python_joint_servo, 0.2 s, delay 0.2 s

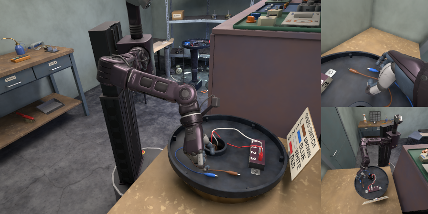R joints 15 106 -30 87 -113 59 -58, 394 -647 115, 51 -4 -86, -27 -96 -11, 28, tips 13 11 92, 13 66 92, 5 36 62, -8 34 56, -18 33 50. Torso joints 617. Base. Camera 351 -1117 575, -16 85 -51, 99 14 -7
arm.servo_j([0.261, 1.853, -0.521, 1.512, -1.976, 1.026, -1.017])
arm.gripper.move(0.028)
arm.move_thumb(0.013, 0.011, 0.092)
arm.move_index(0.013, 0.066, 0.092)
arm.move_middle(0.005, 0.036, 0.062)
arm.move_ring(-0.008, 0.034, 0.056)
arm.move_little(-0.018, 0.033, 0.050)
torso.move(0.617)
base.move(0.000, 0.000, 0.000)

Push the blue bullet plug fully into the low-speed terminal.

arm.servo_j([0.260, 1.853, -0.565, 1.502, -2.015, 0.957, -1.047])
arm.gripper.move(0.007)
arm.move_thumb(0.014, 0.024, 0.089)
arm.move_index(0.015, 0.054, 0.090)
arm.move_middle(0.005, 0.036, 0.061)
arm.move_ring(-0.008, 0.034, 0.055)
arm.move_little(-0.017, 0.033, 0.050)
